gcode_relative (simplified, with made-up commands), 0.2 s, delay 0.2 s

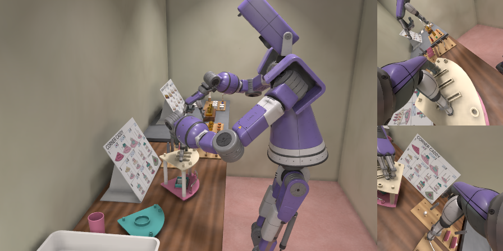R 419 -245 1052, 0 0 -100, 97 26 0, 71, tips 15 -11 123, 16 105 124, 6 43 78, -9 41 66. L 430 34 957, 1 -1 -100, -1 100 -1, 96, tips 15 12 123, 24 -105 124, 6 -106 125, -10 -40 66. Base. Camera 202 1408 1566, 14 -94 -32, -99 -14 -1

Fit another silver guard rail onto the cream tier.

T1 G91 G1 X-5.0 Y-9.8 Z-10.4 A0.4 B-0.5 C-1.0 S60.2
T1 M100 (thumb) 0.0 9.1 1.1
T1 M100 (index) 0.3 -9.3 1.0
T2 G91 G1 X0.0 Y0.5 Z15.1
